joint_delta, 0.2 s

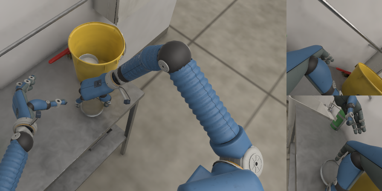R joints 127 1 -9 100 -82 30 37, 731 -270 57, 9 -8 -99, 70 72 1, 79, tips 25 4 198, 26 147 200, 11 72 101, -19 69 90. L joints 88 27 77 82 28 11 -42, 858 -106 222, 6 -90 -42, -100 -7 0, 154, tips 26 18 196, 37 -167 198, 7 -168 200, -22 -169 194. Torso joints 317. Camera 161 358 1480, 24 -50 -83, -77 -62 15

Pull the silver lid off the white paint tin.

R553481489518437509581516t501488500i500510500m500498510r500496509 L500500500500500502500500t500500500i501499500m500500500
